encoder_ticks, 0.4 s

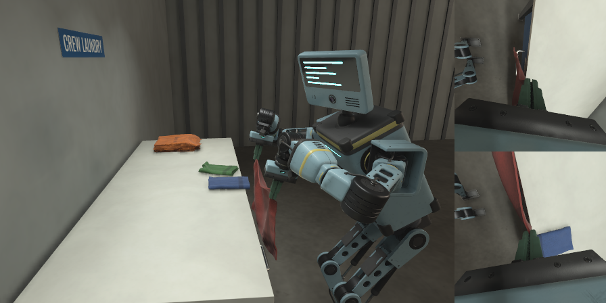R joints 98 45 -44 123 81 -112 -24, 464 -214 1011, 25 11 -96, 97 1 26, 3. L joints 121 54 -73 123 90 -94 152, 467 216 1009, 25 -11 -96, 96 -9 26, 3. Torso joints 377. Base. Camera 680 1219 1489, -5 -95 -29, -100 6 -2
3166,2564,1547,3451,2971,772,1772,3,3424,2667,1221,3443,3071,978,3776,3,377,0,0,2048

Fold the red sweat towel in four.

3182,2556,1567,3456,2977,754,1780,5,3375,2648,1321,3447,3057,915,3781,0,359,0,0,2048
